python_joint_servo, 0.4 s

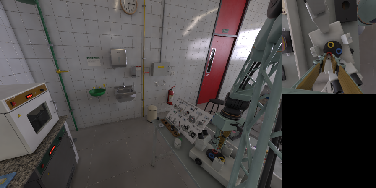R joints 56 22 126 0 32 -42, 347 -473 148, 0 0 -100, 25 97 0, 23. Torso joints 65. Base. Camera 68 180 713, 88 -30 -37, -32 -95 0
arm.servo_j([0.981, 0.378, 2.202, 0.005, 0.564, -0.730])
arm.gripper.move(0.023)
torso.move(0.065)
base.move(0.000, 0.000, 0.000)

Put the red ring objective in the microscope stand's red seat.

arm.servo_j([0.981, 0.395, 2.215, 0.006, 0.534, -0.730])
arm.gripper.move(0.014)
